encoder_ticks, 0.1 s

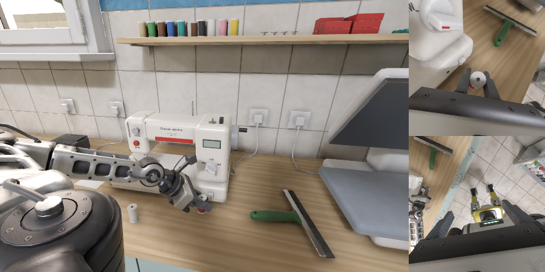R joints 156 4 -102 73 -25 104 -110, 278 34 463, 0 0 -100, 0 -100 0, 110. L joints 83 116 -111 124 -92 22 -15, 337 435 53, 68 -19 -71, -26 -96 0, 27. Torso joints 421. Camera 92 77 469, 51 76 -41, 83 -56 0
3823,2090,882,2876,1764,3229,797,110,2995,3372,789,3454,1006,2297,1881,27,421

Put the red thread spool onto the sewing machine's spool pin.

3823,2089,883,2873,1764,3232,796,110,3017,3416,899,3490,1059,2414,1887,0,419
